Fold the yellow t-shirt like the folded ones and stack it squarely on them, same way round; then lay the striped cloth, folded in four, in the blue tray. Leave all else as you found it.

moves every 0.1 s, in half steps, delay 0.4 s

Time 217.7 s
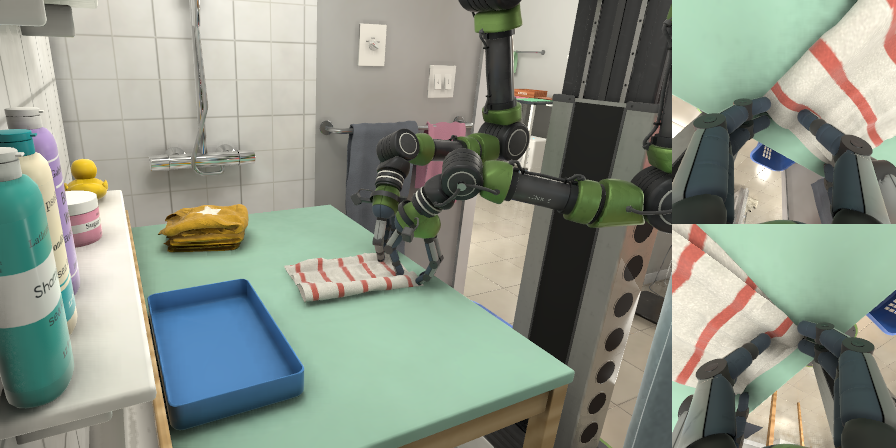C519 R534606494501600497539502592029t500476646i512523647m488523647e615551555 L545606467498600504413496549029t500524646i512478646m488477647e646554438

hold
Li500499502
R503504501
Ri500499500 Li500498502
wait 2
R500504500t500505500i500495500m500495500 L500506500t500495500i500505501m500505500
R499506498 L498504501i500505500
R498506496t500505500 Lt500495500m500505500
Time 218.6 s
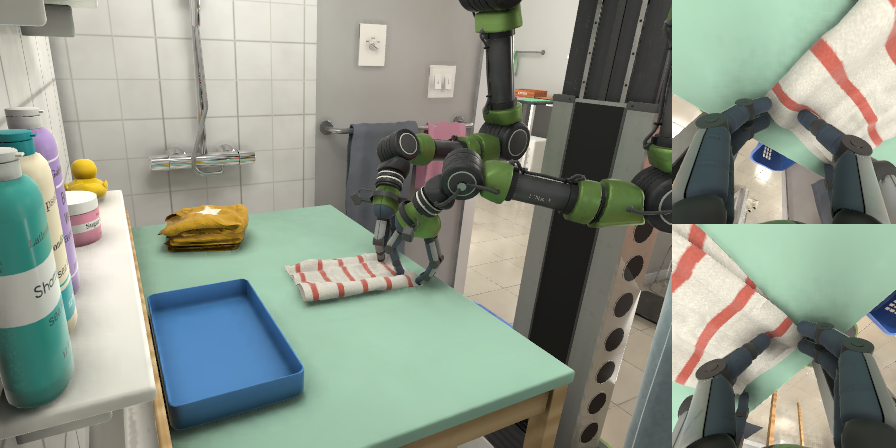C519 R534606494501600497539502592029t500476646i512522646m488522646e615551555 L545606467498600504413496549029t500524646i512478646m488477647e646554438

Rt500505500i500495500m500495500 L496504500t500495500i500505500m500505500
R499504498t500505500i500495500m500496500 L494504501t500495500i500504500m500505500
R497504499t500505500m500496500 Lt500495500i500504501m500505500
R496506497t500501500i500495500m500496500 L494504501t500494500i500503501m500505500
Ri500495500m500496500 Lt500494500i500503501m500505500
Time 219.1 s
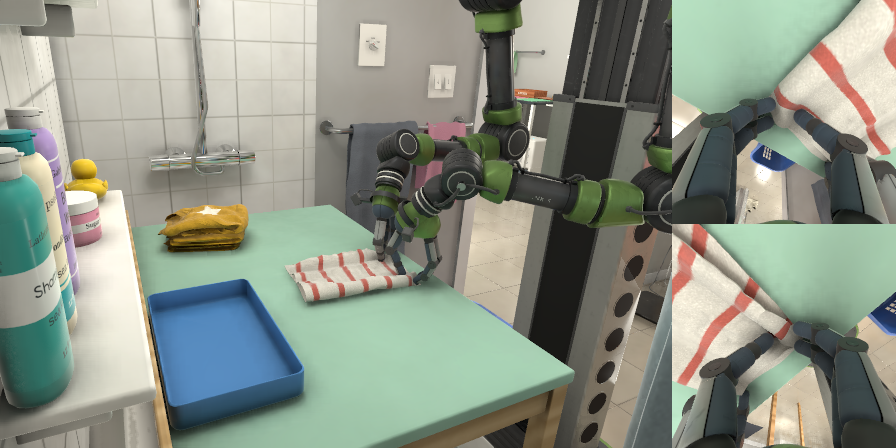C519 R534606494501600497539502592020t500481645i512517646m488518646e614551555 L545606467498600504413496549019t500519646i512483646m488483647e646554438

R496504497t500499500i500495500m500496500 L496504500t500494499i500504500m500505500
R496504497i500495500m500496500 L496504500t500493499i500504500m500505500
R496504496i500495500m500496500 L495506498t500493499i500504500m500505500
Ri500495500m500495500 Li500504501m500505500
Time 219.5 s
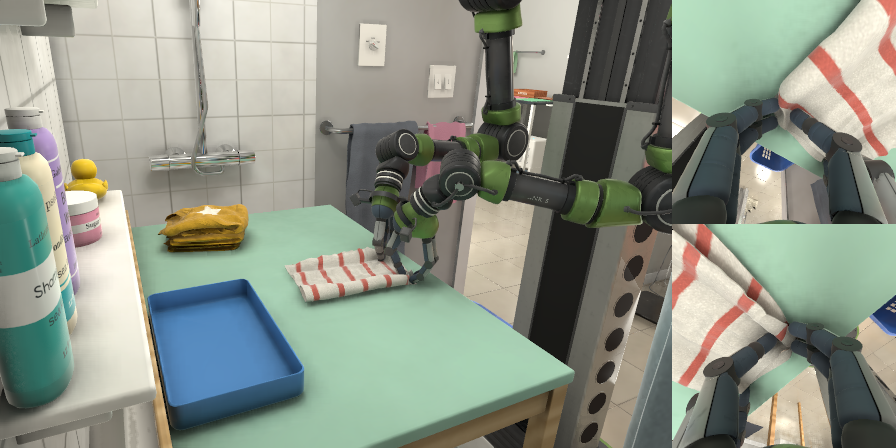C519 R533606493501600497539502592012t500483645i512512647m488513646e614551554 L544606467498600505413496549009t500514646i512488646m488488647e645555439

R496504497i500495500m500495500 L496506497t500499499i500504500m500506499
R496504497i500495500m500495500 Li500504500m500507499
R496504497i500494500m500495500 L497506499i500505500m500507499
Rm500495500
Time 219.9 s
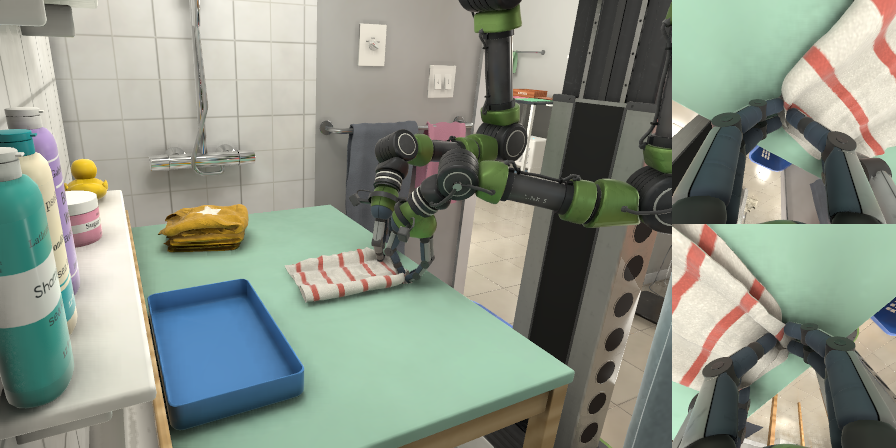C519 R533606493501600497539502592008t500483645i512507647m488509646e613551554 L543606467497600505413495549000t500509646i512492646m488492647e644555439

R499506498m500495500 Lt500499500i500504500
Rt500506498i500495497m500496498 Lt500493497i500504498m500506497
Rt500518492i500486492m500487493 Lt500481491i500512494m500515492
R500504500t500528485i500478487m500480488 Lt500471483i500520488m500523486
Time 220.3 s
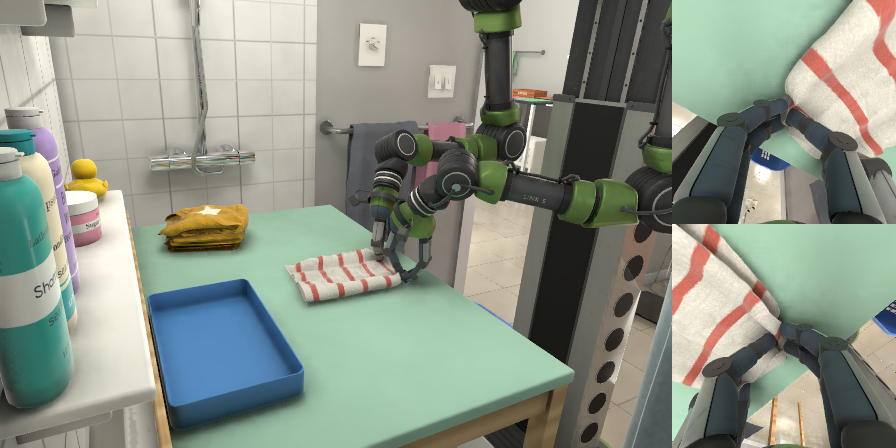C519 R532606492501600497539502592004t500482645i512502647m488505647e612551554 L542606467497600505413495549000t500511646i512496646m488497648e643555439

Rt500529483i500478486m500479487 L502506499t500469480i500523486m500525485
Rt500527484 Lm500523486
Rt500527485i500479487m500481488
hold
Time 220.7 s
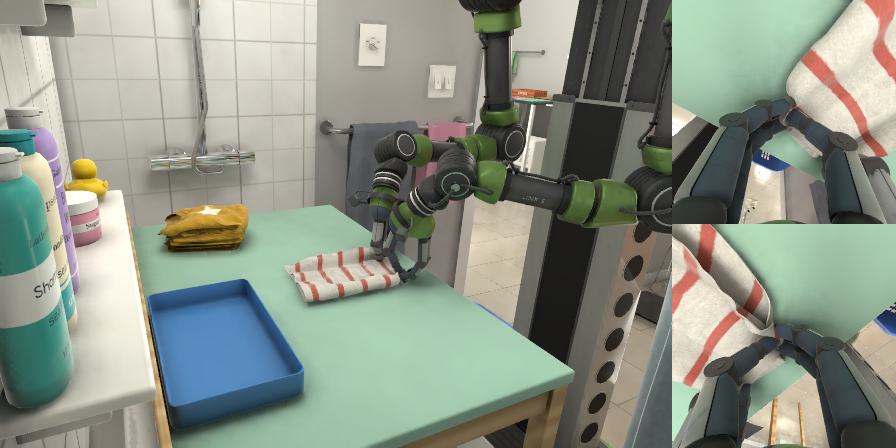C519 R532606492501600497539502592000t500487644i512499645m488500645e612551554 L542606467497600505413495549000t500510645i512497646m488500646e643555439

hold
R496488500 L501490497501500497500
R493474499501500497500 L497476495
R488462499 L492464493500500496500
R486456498503500496500 L487456491500500496500
R483456497503500496500 L484456490502500495500
R480458497502500495500 L482458491
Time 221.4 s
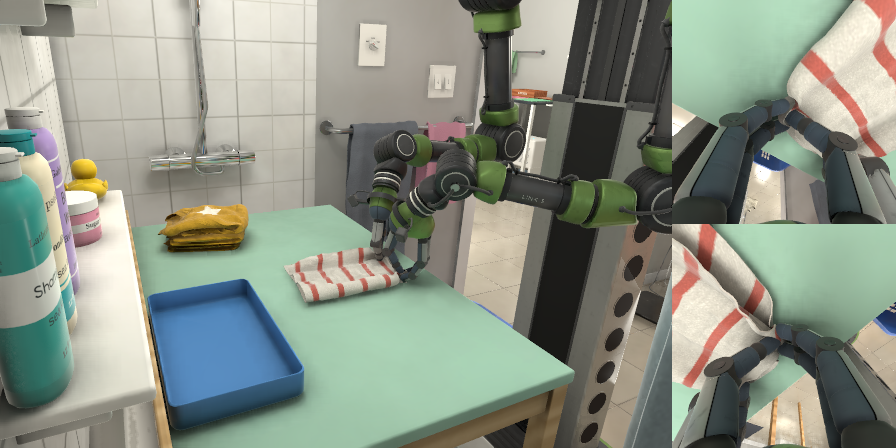C519 R532605492502600497539502592000t500487643i512499645m488499644e612552554 L542605467498600505413496549000t500509645i512497646m488501645e643555439

R479460495504500494500 L479460490504500494500
R476462492504500491500 L476460488504500491500
R473464491506500490500 L472462485504500489500
R469464491505500488500 L469464484505500488500
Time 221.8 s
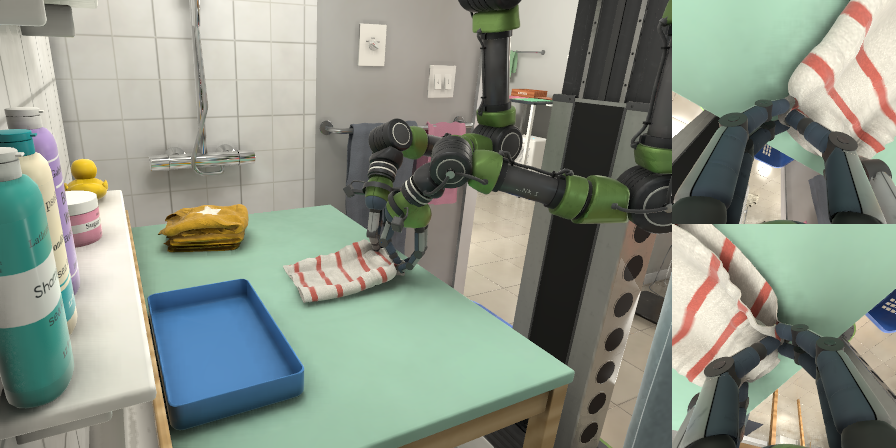C519 R529598491504600498539500592000t500487643i512499645m488499644e608553551 L540599465501600506413498549000t500509645i512497646m488501645e639555440

R465466489505500488500 L467466483505500488500
R462468488505502488500 L463468481505500488500
R461470486505500488500 L461468480505500488500
R461472486506500490500 L459472481504500489500
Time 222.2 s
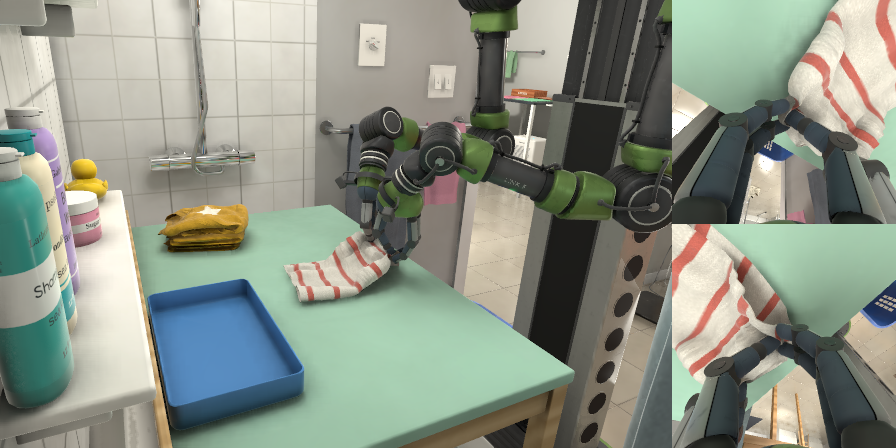C519 R525593490509600501539496592000t500487643i512499645m488499644e601554547 L535593464505600508413501549000t500509645i512497646m488501645e632555441

R470480490505500493500 L469480484503500492500
hold
hold
L501496497
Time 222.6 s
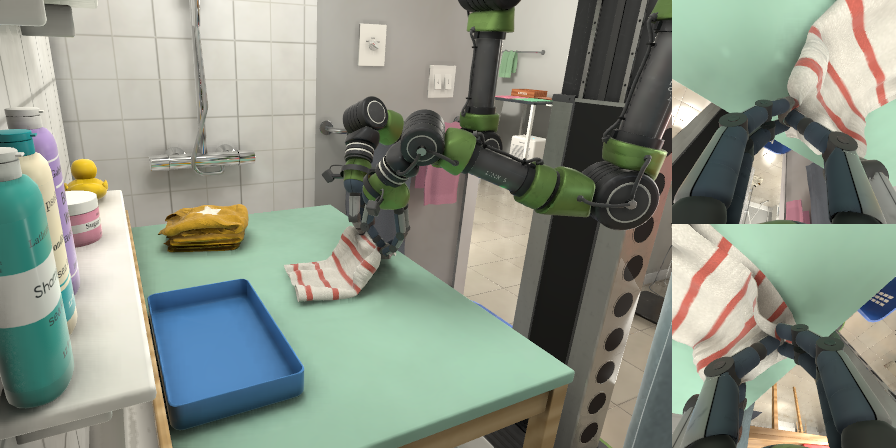C519 R520588488515599503538491592000t500487643i512499645m488499644e591555541 L529588461511599511413505549000t500509645i512497646m488501645e622554441

hold
hold
hold
R484502495503500492500 L482504491501500493500
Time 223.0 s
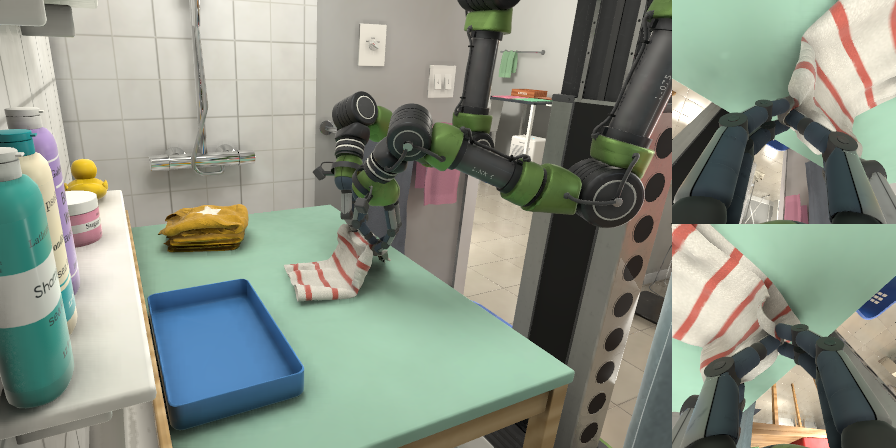C519 R517587487517598504538489592000t500487643i512499645m488499644e588555540 L527587460513598512413506549000t500509645i512497646m488501645e618553441

R469504487504500487500 L462506483504500487500
R457508481506500481500 L446508478505500479500
R452512480507500478500 L441510476507500478500
R455514482508500476500 L444512477506498477500
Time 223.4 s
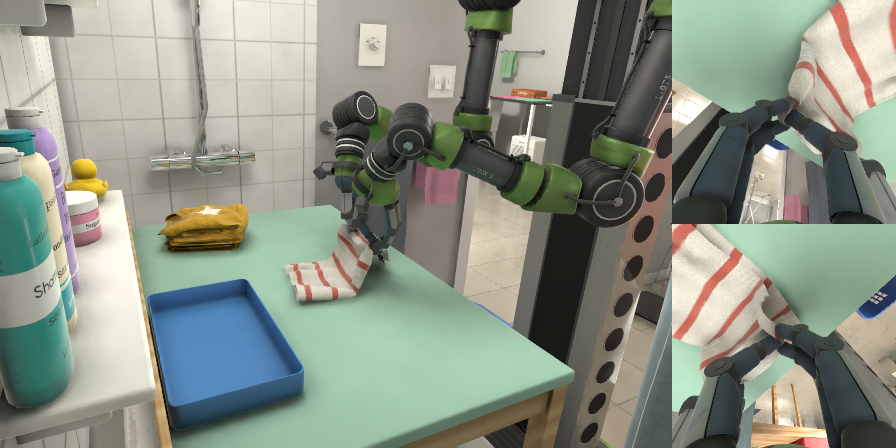C519 R517587487518598504538489592000t500487643i512499645m488499644e587555539 L526586460514598512413506549000t500509645i512497646m488501645e617553441

R461514484508502476500 L450512481507500478500
R469516487507502478500 L458514483505500479500
R471518488506500481500 L463516485504500482500
R474522489505500484500 L467522488505500484500
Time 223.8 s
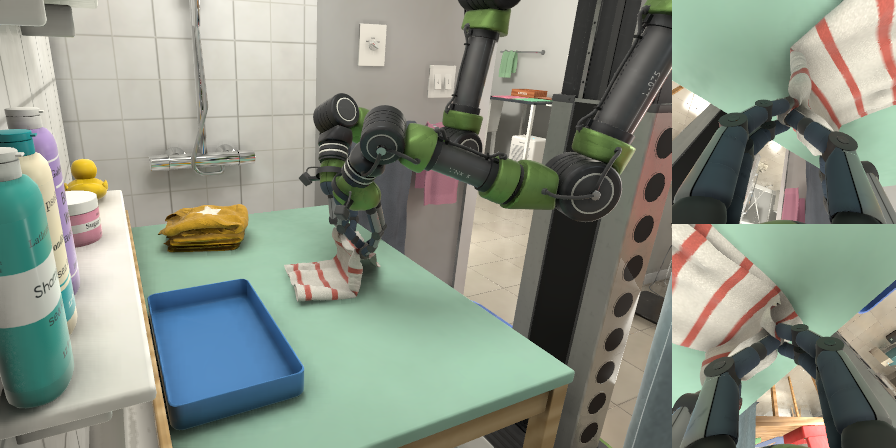C519 R510588484528596508536482591000t500487643i512499645m488499644e576554534 L518588457525596515414514549000t500509644i512497646m488501645e604549440

R477524489505500484500 L470526489505500484500
R479528490505500484500 L472530489505500484500
R482530491507500483500 L477532489505500484500
R486534494508500485500 L480536492505500484500
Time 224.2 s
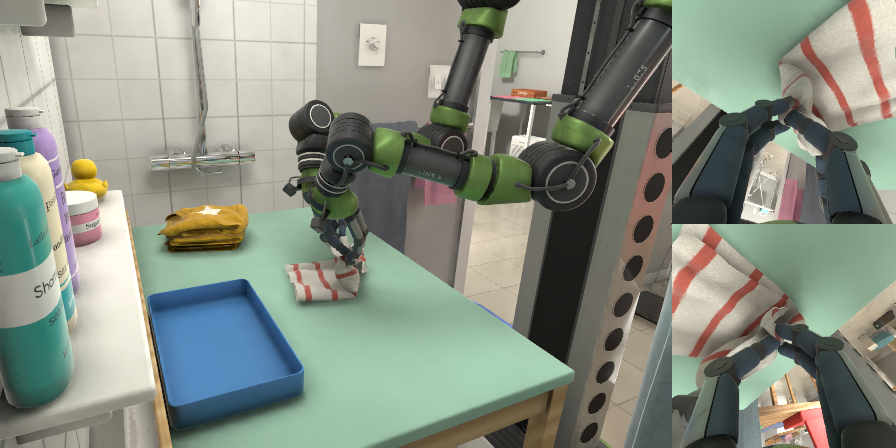C519 R505591482539591511534475590000t500487643i512499645m488499644e566551529 L512590455535592518416522550000t500509644i512497646m488502645e593545439

R488532495506500486500 L486536494506500486500
R492524497 L492526497504500489500
R497514499502500495500
L502504499
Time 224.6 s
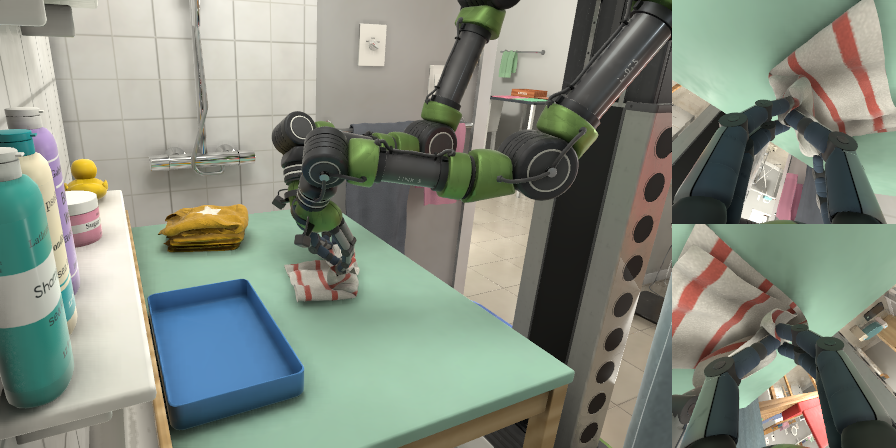C519 R502596481547587514532468589000t500488643i512499645m488499644e559549526 L508596453543588521418528551000t500509644i512497646m488502645e584540437

R503500501
hold
hold
hold
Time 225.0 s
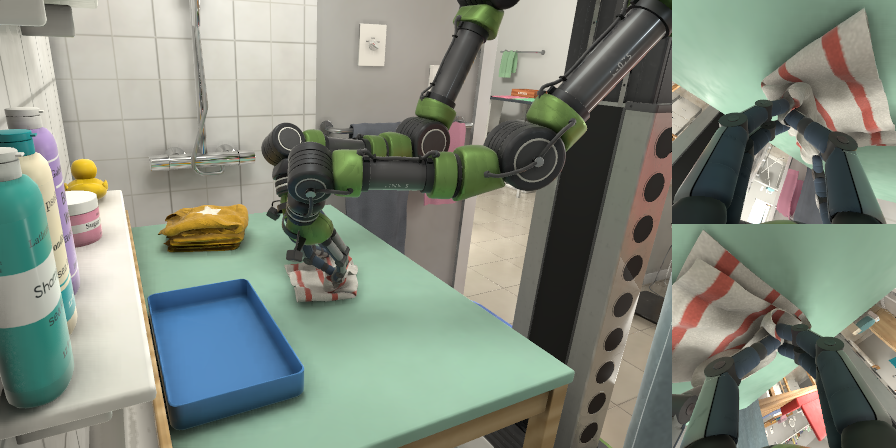C519 R501599480551584515530466589000t500488643i512499645m488499644e556547525 L506599453547585522420531551000t500509644i512497646m488502645e580537437

hold
R508488503499500503500 L509484504500500504500
R512478505497500508500 L518470509498500510500
R517470507496500511500 L529460512496500513500
R519468506496500513500 L532458515495500516500
R520470508495500512500 L534460514495500516500
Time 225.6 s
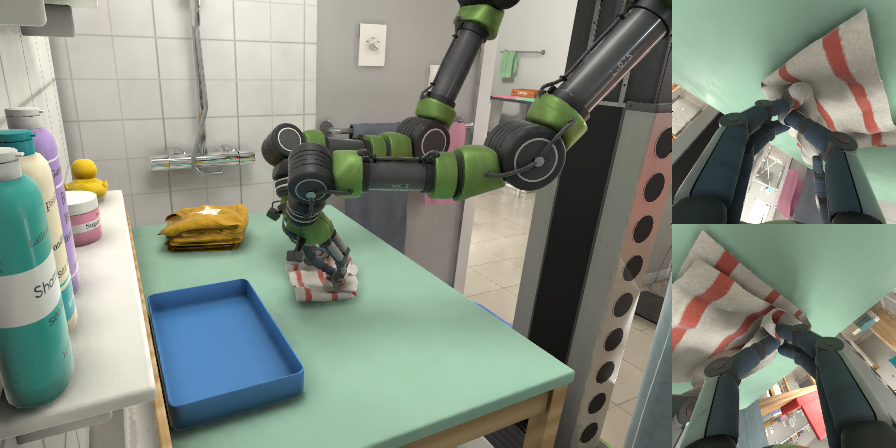C519 R501599480551585515530466589000t500488643i512499645m488499644e557547525 L506599453547585522420531551000t500509644i512497646m488502645e581537437

R519474506495500512500 L531464513495500516500
R520478508496500511500 L533468512494500514500
R520480508498500510500 L534472514496500513500
R522482509497500508500 L537474515496500513500
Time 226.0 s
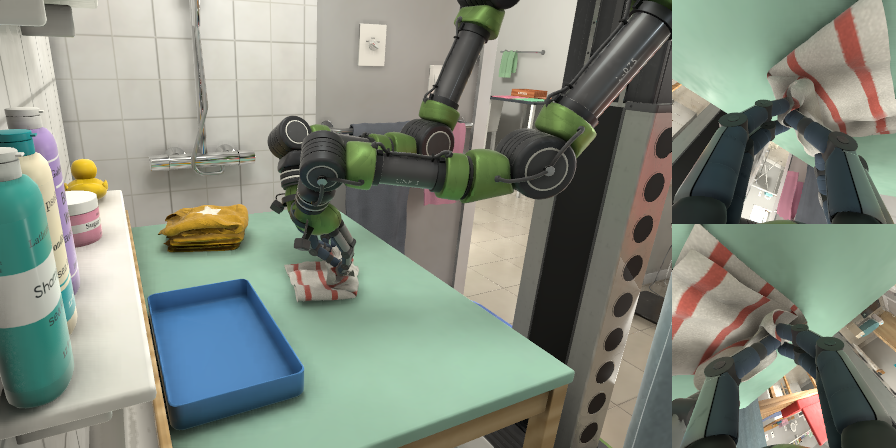C519 R503595481546588514532469590000t500488643i512499645m488499644e561549527 L510594455541589521418526550000t500509644i512497646m488502645e589542438

R522482509497500508500 L537476515496500511500
R520486508497500508500 L531480513495500512500
R514490506 L525486510496500511500
R505496502 L513494504499500503500
